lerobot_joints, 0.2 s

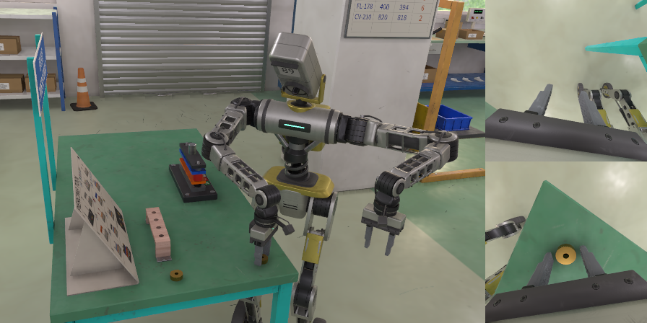R joints 84 1 -99 60 -91 79 -24, 502 32 18, 0 0 -100, 100 -10 0, 52. L joints 111 67 -118 102 -84 81 18, 427 359 102, 0 1 -100, -24 -97 0, 52. Torso joints 416. Base. Camera 1671 349 861, -87 -30 -40, -35 94 6
{"right_j1.pos": 83.6, "right_j2.pos": 0.5, "right_j3.pos": -99.3, "right_j4.pos": 60.4, "right_j5.pos": -90.8, "right_j6.pos": 78.6, "right_j7.pos": -23.9, "right_grip.pos": 47, "left_j1.pos": 111.0, "left_j2.pos": 67.4, "left_j3.pos": -118.0, "left_j4.pos": 101.5, "left_j5.pos": -84.0, "left_j6.pos": 80.6, "left_j7.pos": 17.6, "left_grip.pos": 47, "t1.pos": 416.0, "forward.pos": 0.0, "left.pos": 0.0, "turn_left.pos": 0.0}

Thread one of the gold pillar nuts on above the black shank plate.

{"right_j1.pos": 83.3, "right_j2.pos": 0.0, "right_j3.pos": -99.7, "right_j4.pos": 59.6, "right_j5.pos": -91.0, "right_j6.pos": 78.6, "right_j7.pos": -24.1, "right_grip.pos": 47, "left_j1.pos": 111.0, "left_j2.pos": 67.4, "left_j3.pos": -118.0, "left_j4.pos": 101.5, "left_j5.pos": -84.0, "left_j6.pos": 80.6, "left_j7.pos": 17.6, "left_grip.pos": 47, "t1.pos": 416.0, "forward.pos": 0.0, "left.pos": 0.0, "turn_left.pos": 0.0}
